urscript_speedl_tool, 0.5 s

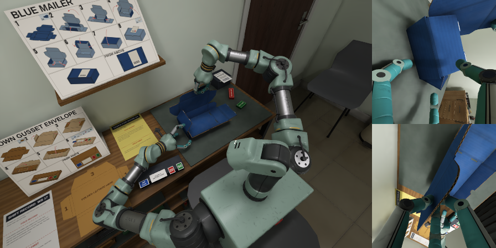R 21 627 742, -29 96 6, 38 17 -91, 0, tips 0 -7 146, 6 5 145, -3 6 145. L -69 792 583, 65 31 70, 10 -94 33, 94, tips 0 55 147, 47 -27 147, -48 -27 147. Base. Camera 862, -5 77 64, 100 6 0

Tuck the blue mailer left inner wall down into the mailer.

speedl(in_tool([0.000, 0.000, 0.000, 0.00, 0.00, 0.00]), a=5) # right
rq_move(183) # right
set_thumb([0.000, 0.000, 0.000]) # right
set_index([0.000, 0.000, 0.000]) # right
set_middle([0.000, 0.000, 0.000]) # right
speedl(in_tool([-0.016, 0.011, 0.049, -0.01, 0.00, -0.01]), a=5) # left
rq_move(86) # left
set_thumb([0.000, 0.000, 0.000]) # left
set_index([0.000, 0.000, 0.000]) # left
set_middle([0.000, 0.000, 0.000]) # left
set_base([0.000, 0.000, 0.000])
